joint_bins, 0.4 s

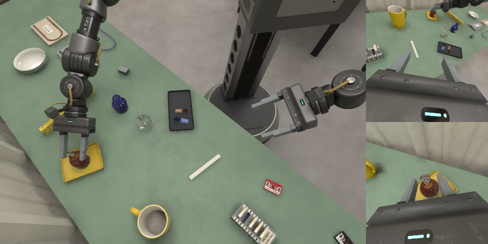R joints 68 97 -103 79 4 5 -83, 461 -811 70, 84 -22 -50, -26 -97 0, 50. L joints 92 0 -97 90 -23 1 -88, 480 -251 176, 0 -87 -50, -100 0 0, 80. Torso joints 702. Camera 719 -492 707, -45 5 -89, 14 99 -2

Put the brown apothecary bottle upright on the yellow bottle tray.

128 130 129 130 127 128 127 116 128 128 128 128 128 128 128 186 128
